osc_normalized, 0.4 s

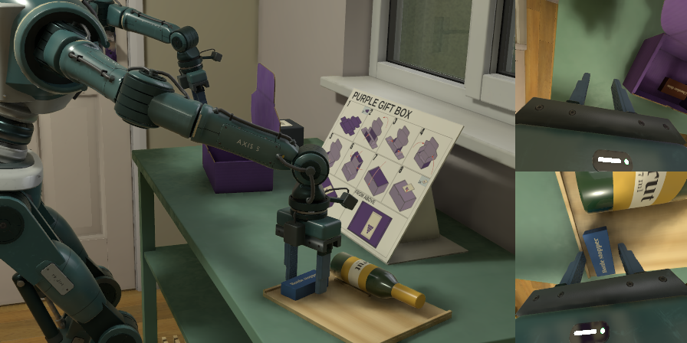R 393 -660 28, -1 -1 -100, 40 -92 0, 59. L 481 259 139, 25 0 -97, -1 -100 0, 40. Base. Camera -120 -1757 581, 34 90 -28, 94 -35 2

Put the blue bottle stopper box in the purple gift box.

[-0.001, 0.001, 0.000, 0.000, 0.000, 0.000, 0.00, 0.000, 0.000, 0.000, 0.000, 0.000, 0.000, 0.28, 0.000, 0.000, 0.000]
